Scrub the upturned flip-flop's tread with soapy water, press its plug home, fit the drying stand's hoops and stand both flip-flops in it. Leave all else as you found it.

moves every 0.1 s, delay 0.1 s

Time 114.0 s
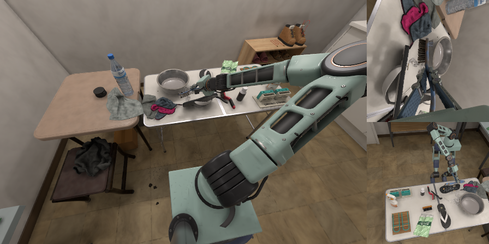C555 R518635411458566562441428537009e594538312

hold
hold
hold
hold
R512501506501500500500
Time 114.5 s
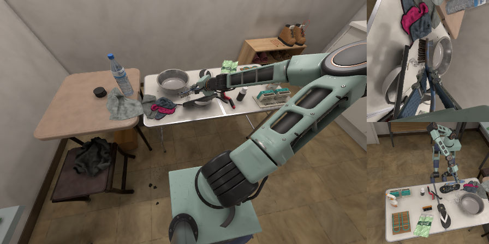C555 R518635411458566562441428537009e594538312

R526502513501499500500
R539503519499496499500
R546502524497495497500
R550500526494496494500e449469523
R549501523491497490500e450480527
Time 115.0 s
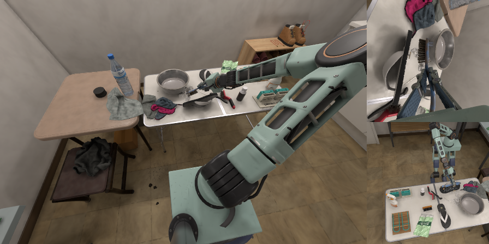C555 R536636420456568558438430535009e581528317

R542506517490498489500e460493525
R531513511492500491500e475503521
R517520503e492508513
R507523495499501498500e505509506
R504516487
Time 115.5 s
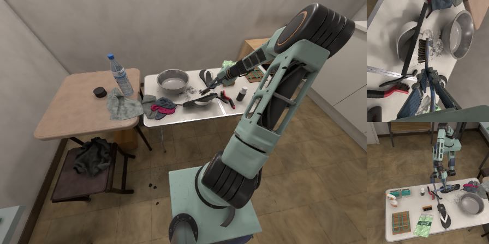C555 R552641427465580548428444541009e569529326

R505506481
R505502480
R504502480
R504502482
R505502482
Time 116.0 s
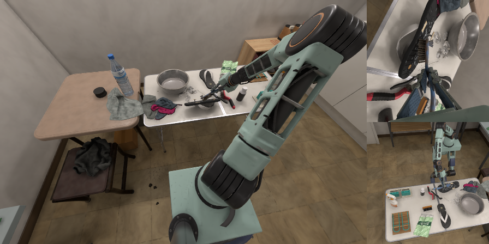C555 R555646417466581548428444542009e575527320

R505502483
R504502485
R503501486
R503501487
R502501491
